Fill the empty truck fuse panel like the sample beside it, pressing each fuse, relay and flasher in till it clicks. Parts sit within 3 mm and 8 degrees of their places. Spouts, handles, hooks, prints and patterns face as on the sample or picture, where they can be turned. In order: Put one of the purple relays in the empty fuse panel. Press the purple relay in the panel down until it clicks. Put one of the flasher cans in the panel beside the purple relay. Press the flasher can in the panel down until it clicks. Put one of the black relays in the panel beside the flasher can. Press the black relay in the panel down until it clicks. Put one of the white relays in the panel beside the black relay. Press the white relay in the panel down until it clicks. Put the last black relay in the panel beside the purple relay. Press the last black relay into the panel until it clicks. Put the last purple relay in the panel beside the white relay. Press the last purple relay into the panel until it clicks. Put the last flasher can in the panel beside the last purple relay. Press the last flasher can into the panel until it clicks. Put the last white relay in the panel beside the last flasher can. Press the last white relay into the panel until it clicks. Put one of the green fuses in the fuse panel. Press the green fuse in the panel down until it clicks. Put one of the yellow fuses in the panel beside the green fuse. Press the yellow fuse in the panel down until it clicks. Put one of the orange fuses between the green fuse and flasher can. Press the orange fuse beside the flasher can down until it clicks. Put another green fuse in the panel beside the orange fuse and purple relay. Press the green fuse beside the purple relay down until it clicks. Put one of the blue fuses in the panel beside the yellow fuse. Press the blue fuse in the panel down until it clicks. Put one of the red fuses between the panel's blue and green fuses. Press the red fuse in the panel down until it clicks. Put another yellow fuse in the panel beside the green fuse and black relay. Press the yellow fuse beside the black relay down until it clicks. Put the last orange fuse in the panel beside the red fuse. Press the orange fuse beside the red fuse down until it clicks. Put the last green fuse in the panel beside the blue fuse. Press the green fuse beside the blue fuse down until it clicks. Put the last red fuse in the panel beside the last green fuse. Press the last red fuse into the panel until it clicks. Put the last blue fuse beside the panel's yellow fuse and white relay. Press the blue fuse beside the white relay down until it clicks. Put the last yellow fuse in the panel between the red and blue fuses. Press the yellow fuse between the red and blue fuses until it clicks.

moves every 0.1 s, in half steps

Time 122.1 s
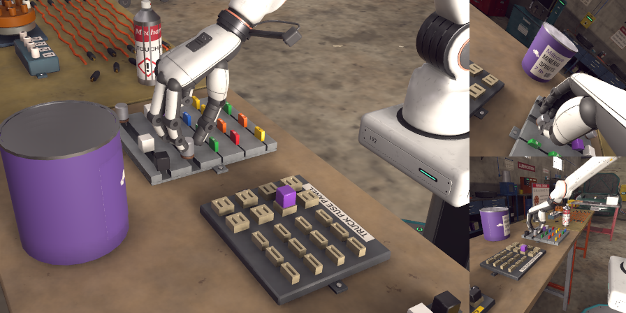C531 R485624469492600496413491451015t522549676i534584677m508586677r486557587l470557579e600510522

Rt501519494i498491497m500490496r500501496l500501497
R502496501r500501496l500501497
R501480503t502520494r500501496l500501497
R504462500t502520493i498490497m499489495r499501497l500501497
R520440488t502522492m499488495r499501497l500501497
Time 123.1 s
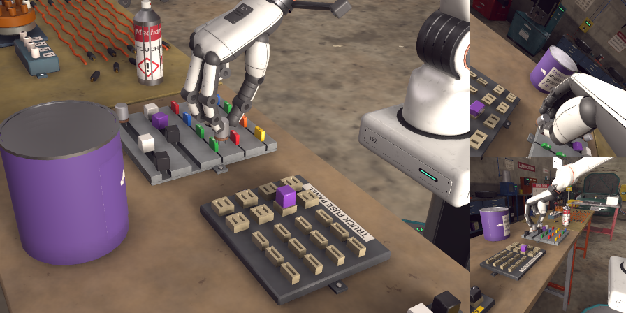C531 R502608458491599496413490451013t522550676i534584677m508586678r486561579l469559572e618509529

R593500438
R593502438
R593506438498500499500
R588512440
R574526451
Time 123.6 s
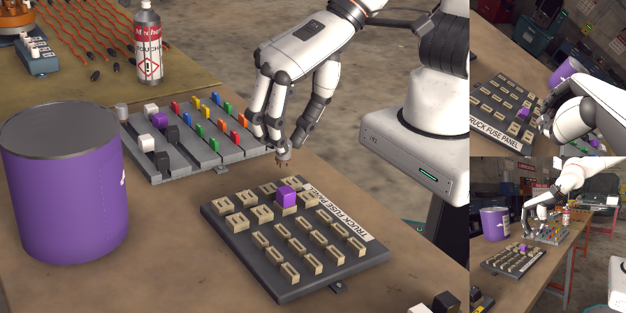C531 R526609441489599496413489451013t522550676i534584677m508586677r486561579l469559572e623510536

R556540462
R532542478
R510534494
R500520500
hold
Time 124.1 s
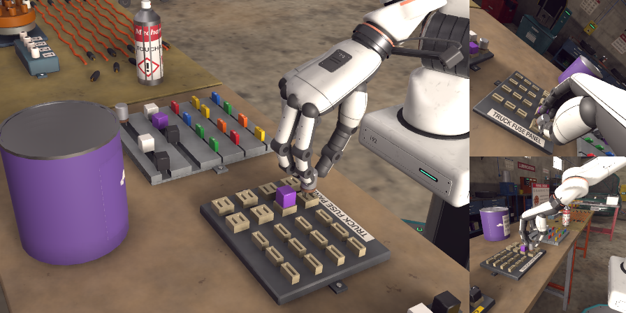C531 R534618436490599496413490451013t522550676i534584677m508586677r486561579l469559572e620510534

hold
hold
R500500504
R500502504
R500504504
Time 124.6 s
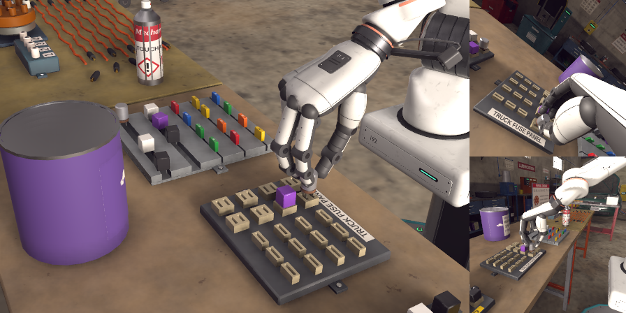C531 R534618436491599496413490451013t522550676i534584677m508586677r486561579l469559572e620510534

R499506502
R499508502
R499508502
hold
hold
